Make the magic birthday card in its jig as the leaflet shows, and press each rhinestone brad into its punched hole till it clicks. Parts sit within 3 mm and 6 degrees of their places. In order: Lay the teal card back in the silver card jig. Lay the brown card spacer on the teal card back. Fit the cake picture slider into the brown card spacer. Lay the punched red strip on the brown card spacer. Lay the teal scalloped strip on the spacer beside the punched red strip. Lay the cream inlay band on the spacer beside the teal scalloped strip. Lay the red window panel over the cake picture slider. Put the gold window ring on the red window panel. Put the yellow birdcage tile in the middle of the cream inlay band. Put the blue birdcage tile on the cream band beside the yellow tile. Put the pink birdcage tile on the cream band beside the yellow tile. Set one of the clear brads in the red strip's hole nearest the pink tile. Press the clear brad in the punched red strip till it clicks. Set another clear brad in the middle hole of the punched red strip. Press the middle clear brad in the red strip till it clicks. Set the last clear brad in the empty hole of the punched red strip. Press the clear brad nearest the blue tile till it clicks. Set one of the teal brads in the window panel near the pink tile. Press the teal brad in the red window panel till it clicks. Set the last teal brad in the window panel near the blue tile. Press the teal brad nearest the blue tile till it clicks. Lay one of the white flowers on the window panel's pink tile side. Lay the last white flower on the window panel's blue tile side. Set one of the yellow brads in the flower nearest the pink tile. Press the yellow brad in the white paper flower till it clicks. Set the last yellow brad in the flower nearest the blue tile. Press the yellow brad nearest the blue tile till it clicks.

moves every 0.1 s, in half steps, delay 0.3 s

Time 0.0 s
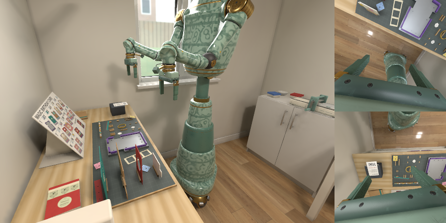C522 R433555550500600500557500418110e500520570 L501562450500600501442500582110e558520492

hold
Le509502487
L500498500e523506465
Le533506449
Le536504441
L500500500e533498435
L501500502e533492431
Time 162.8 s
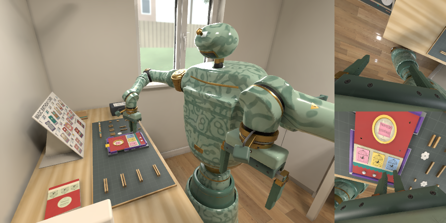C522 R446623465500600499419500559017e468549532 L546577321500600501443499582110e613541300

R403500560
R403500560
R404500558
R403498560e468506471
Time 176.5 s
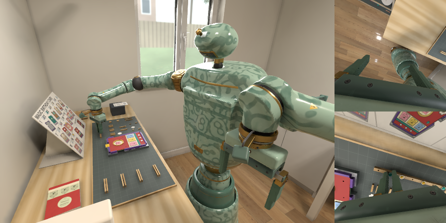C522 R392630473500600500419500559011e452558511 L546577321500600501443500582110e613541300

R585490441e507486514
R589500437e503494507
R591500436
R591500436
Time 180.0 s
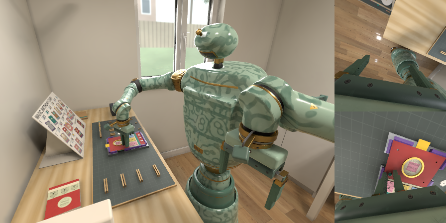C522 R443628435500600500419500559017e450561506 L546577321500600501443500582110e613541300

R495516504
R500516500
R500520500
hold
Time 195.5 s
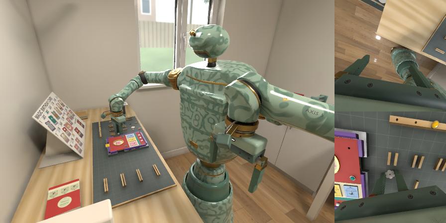C522 R422635478500600500430500572027e458554536 L542577332500600501443500582110e609541310

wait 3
R501484497
R503466492
R505446473
R509438449500496500500
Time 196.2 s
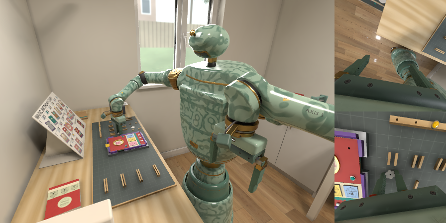C522 R422635478500600500430500572025e458554536 L542577332500600501443500582110e609541310

R513456425500492500500
R516482408500490500500
R516496399500490500500e452516428
R517500396500488500500e454520418
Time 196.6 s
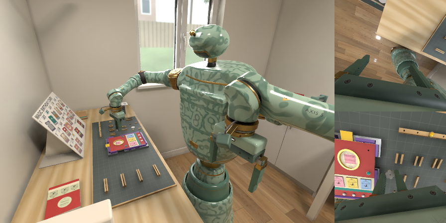C522 R423624470499600500429500570025e456553535 L542577332500600501443500582110e609541310

R517500396500488500500e459520415
R519502397499488498500
R514506404500490500500
R514512420500490500500
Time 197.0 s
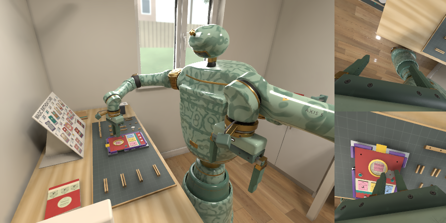C522 R427623449499600500423499564025e447557521 L542577332500600501443500582110e609541310

R508508452
R503502483
hold
hold
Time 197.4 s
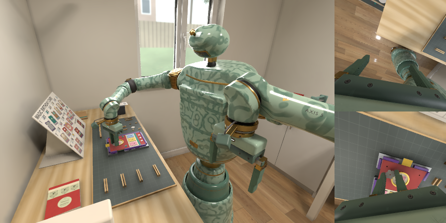C522 R430625431500600501419500559025e441561503 L542577331500600501443500582110e609541310

R498504496
R494510492
R493514490498500501500
R495514494
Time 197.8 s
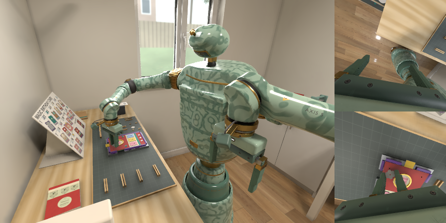C522 R430625430500600500419500559025e441561501 L542577332500600501443500582110e609541310

R496512497
R499508498
hold
R500500500500500500507
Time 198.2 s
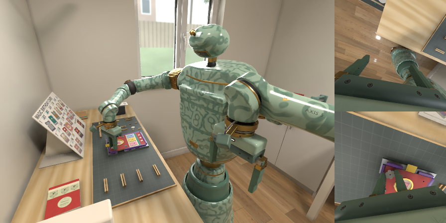C522 R429628428499600500419500559025e441563500 L542577332500600501443500582110e609541310

hold
hold
hold
hold
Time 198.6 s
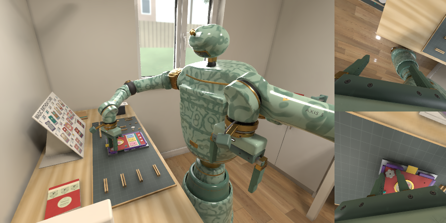C522 R428629428500600500419500559032e441563499 L542577332500600501443500582110e609541310

hold
R503478510
R504460522500498500500
R510466553
R515484582500496500500
R517496599
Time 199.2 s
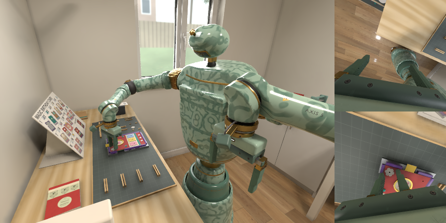C522 R429626429499600500419500558032e441562500 L542577331500600501443500582110e609541310

R516498601502496499500
R517500603502496499500
R517500603502496499503
R517500603500496500500
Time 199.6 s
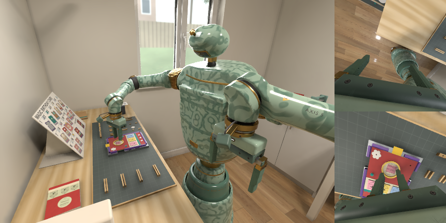C522 R431623446499600499418500557032e445558515 L542577332500600501443499582110e609541310

R518500602500496500500
R517498600502496499500
R516498601502496499500
R516500601
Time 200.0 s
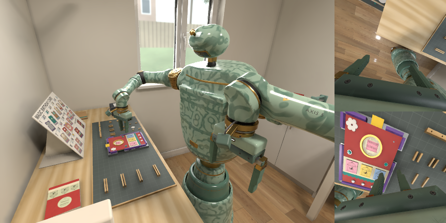C522 R434623467499600499416500554035e455553533 L542577332500600501443499582110e609541310

R517504599500496500500
R513516582
R510526562e536484520
R506520535e521498512
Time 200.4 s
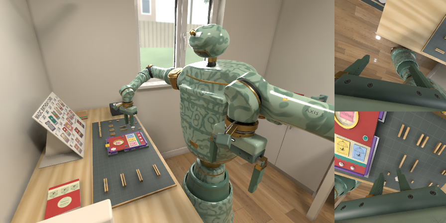C522 R438623489499600500415500552035e470545547 L542577332500600501443499582110e609541310

R502508513
hold
hold
hold
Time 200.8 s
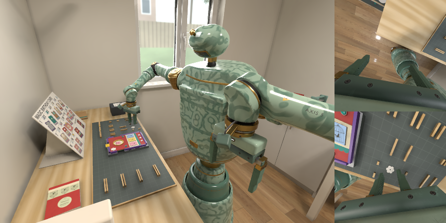C522 R439627500499600499414500551035e478540553 L542577332500600501443500582110e609541310

hold
R500512500500498500500
R500528500
R500534500
R502532499
R502522499
